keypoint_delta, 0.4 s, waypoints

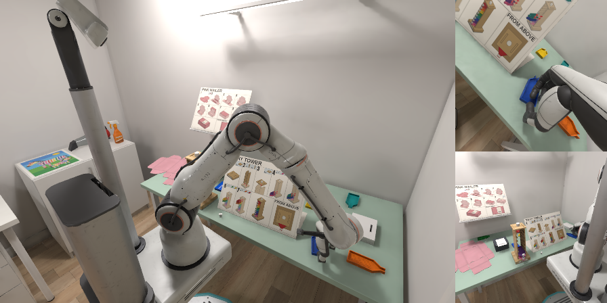R 330 742 604, -1 100 1, 33 0 95, 3, tips 25 49 155, 26 84 157, 9 62 105, -14 57 94, -30 56 85. Base. Camera 1561, -2 42 91, 100 5 0

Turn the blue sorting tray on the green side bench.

R500516501502499502499500494t500505500i500495500m500500500r500500499l500499499 B500500500
